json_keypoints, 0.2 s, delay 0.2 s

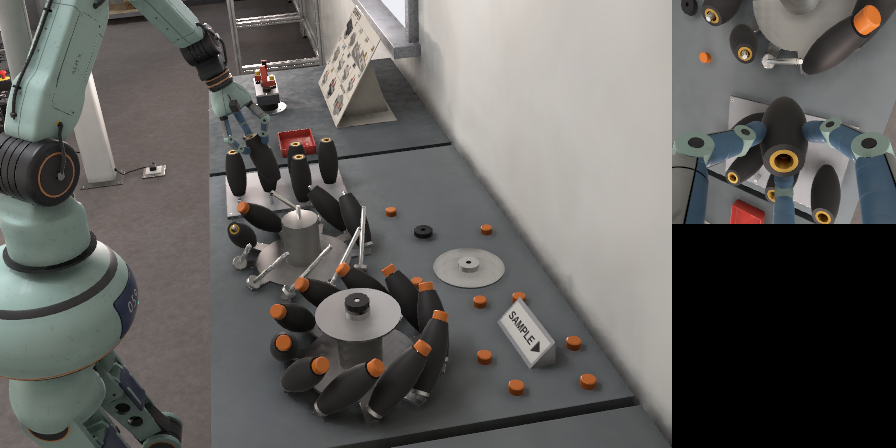R 356 383 205, 37 -11 -92, -88 29 -38, 36, tips 0 -26 146, 23 13 146, -23 13 146. Base. Camera 466 -1203 895, 3 86 -51, 99 -8 -7
{"arm": {"points": [312.6, 396.6, 315.5, 381.2, 375.2, 215.3, 331.6, 391.6, 193.8], "thumb": [0.0, -25.9, 145.9], "index": [23.2, 13.4, 145.8], "middle": [-22.6, 13.0, 145.9]}, "base": [0.0, 0.0, 0.000]}

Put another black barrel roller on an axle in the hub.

{"arm": {"points": [273.7, 360.2, 310.2, 352.8, 349.3, 218.2, 317.2, 350.6, 196.8], "thumb": [0.0, -11.8, 140.0], "index": [5.1, 2.5, 136.8], "middle": [-4.7, 2.9, 137.0]}}
